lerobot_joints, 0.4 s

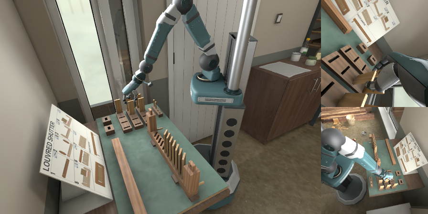R joints -21 23 128 -10 -18, 514 176 136, 11 -16 -98, 82 58 0, 21, tips 15 21 124, 15 70 125, 6 44 74. Torso joints 653. Base. Camera 146 1014 649, 18 -83 -53, -98 -18 -5
{"j1.pos": -20.8, "j2.pos": 22.7, "j3.pos": 128.3, "j4.pos": -9.6, "j5.pos": -18.3, "grip.pos": 22, "thumb_x.pos": 15.1, "thumb_y.pos": 21.4, "thumb_z.pos": 124.3, "index_x.pos": 15.3, "index_y.pos": 70.5, "index_z.pos": 125.3, "middle_x.pos": 5.8, "middle_y.pos": 43.7, "middle_z.pos": 73.8, "t1.pos": 652.5, "forward.pos": 0.0, "left.pos": 0.0, "turn_left.pos": 0.0}

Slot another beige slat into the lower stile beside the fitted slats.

{"j1.pos": -20.8, "j2.pos": 21.2, "j3.pos": 128.3, "j4.pos": -8.0, "j5.pos": -18.3, "grip.pos": 4, "thumb_x.pos": 16.1, "thumb_y.pos": 32.0, "thumb_z.pos": 122.2, "index_x.pos": 16.3, "index_y.pos": 60.5, "index_z.pos": 123.4, "middle_x.pos": 5.9, "middle_y.pos": 43.7, "middle_z.pos": 68.9, "t1.pos": 652.6, "forward.pos": 0.1, "left.pos": 0.0, "turn_left.pos": 0.0}
